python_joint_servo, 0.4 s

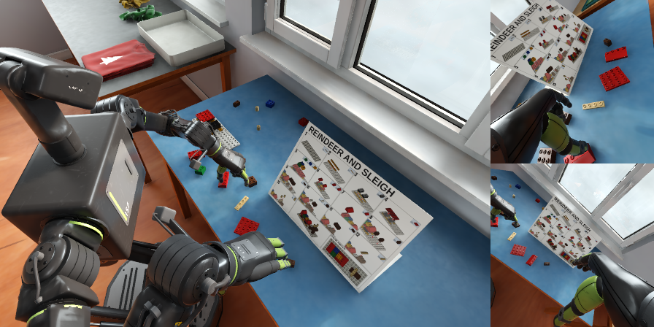R joints 107 72 -69 121 103 -84 19, 381 -245 335, 0 -1 -100, 83 56 -1, 96, tips 15 -12 123, 21 106 124, 4 106 125, -13 107 122, -28 104 102. L joints 15 43 -28 142 30 -92 37, 359 171 64, 0 0 -100, -96 27 0, 50, tips 15 -3 125, 15 -92 125, 6 -44 74, -10 -40 66, -22 -39 59. Torso joints 328. Base. Camera 373 -456 875, 3 66 -75, 100 -7 -2
right.servo_j([1.867, 1.264, -1.205, 2.113, 1.794, -1.460, 0.336])
right.gripper.move(0.096)
right.move_thumb(0.015, -0.012, 0.123)
right.move_index(0.021, 0.106, 0.124)
right.move_middle(0.004, 0.106, 0.125)
right.move_ring(-0.013, 0.107, 0.122)
right.move_little(-0.028, 0.104, 0.102)
left.servo_j([0.265, 0.754, -0.484, 2.473, 0.526, -1.602, 0.644])
left.gripper.move(0.050)
left.move_thumb(0.015, -0.003, 0.125)
left.move_index(0.015, -0.092, 0.125)
left.move_middle(0.006, -0.044, 0.074)
left.move_ring(-0.010, -0.040, 0.066)
left.move_little(-0.022, -0.039, 0.059)
torso.move(0.328)
base.move(0.000, 0.000, 0.000)

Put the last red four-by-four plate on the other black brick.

right.servo_j([1.866, 1.264, -1.204, 2.111, 1.795, -1.460, 0.334])
left.servo_j([0.453, 0.499, -0.717, 2.342, 0.442, -1.674, 0.580])
left.move_little(-0.021, -0.039, 0.060)
base.move(0.000, 0.000, -0.001)
